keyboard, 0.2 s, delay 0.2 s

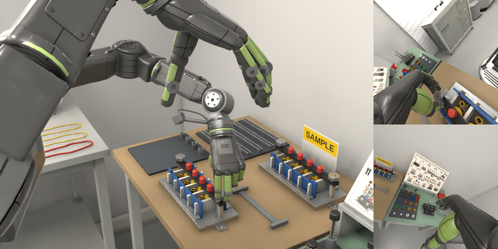R 28 208 523, 0 100 0, 100 0 10, 96, tips 15 -12 123, 21 106 124, 4 106 125, -13 107 122, -28 104 102. L 64 608 883, 0 100 1, -13 -1 99, 19, tips 17 -29 124, 24 -63 125, 6 -64 125, -10 -43 56, -22 -42 50. Base. Camera 1542, -1 43 90, 100 3 0

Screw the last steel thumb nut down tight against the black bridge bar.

L> e23 x15 thumb -1 0 0
